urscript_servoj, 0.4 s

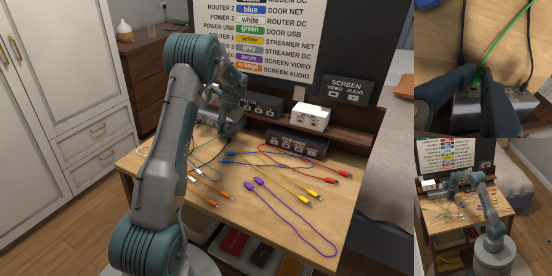R joints -3 37 88 19 49 1, 665 100 30, 11 26 -96, 15 95 27, 16. Torso joints 22. Base. Camera -217 -268 645, 74 37 -56, 42 -91 -5
servoj([-0.0599, 0.6489, 1.5360, 0.3382, 0.8548, 0.0156])
rq_move(211)
set_torso([0.022])
set_base([0.000, 0.000, 0.0000])

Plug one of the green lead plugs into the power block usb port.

servoj([-0.0597, 0.6542, 1.5262, 0.3369, 0.8588, 0.0170])
rq_move(228)
set_base([0.000, 0.000, -0.0001])
